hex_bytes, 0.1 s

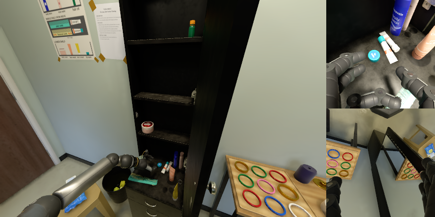R 298 190 52, -24 93 30, -97 -19 -16, 126, tips 0 -75 145, 23 74 147, 0 74 147, -23 74 147. L -79 715 559, 63 65 43, 54 3 -84, 50, tips 0 35 145, 23 -33 146, 0 -33 146, -23 21 106. Base. Head 17 25. Camera 816, 0 43 91, 100 0 0

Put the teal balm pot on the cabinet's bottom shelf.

80080080080080080000080080080080080080080080080080080080085779F8977C280081E9C3800800800800800800800800800800800800800800800800800
